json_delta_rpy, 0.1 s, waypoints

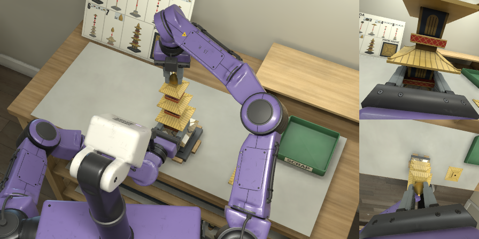R 574 -77 336, 0 0 -100, -6 -100 0, 24. L 583 -80 117, 92 -40 0, -40 -92 0, 57. Camera -339 -170 1448, 57 5 -82, 6 -100 -2

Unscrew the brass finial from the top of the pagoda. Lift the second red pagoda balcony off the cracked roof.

{"right": {"position": {"x": 2.2, "y": -0.2, "z": -0.6}, "rotation": {"roll": -0.5, "pitch": 0.1, "yaw": 60.2}, "grip": 0.00}, "left": {"position": {"x": 1.2, "y": 0.6, "z": -0.1}, "rotation": {"roll": 0.1, "pitch": -0.5, "yaw": 0.1}, "grip": 0.51}}
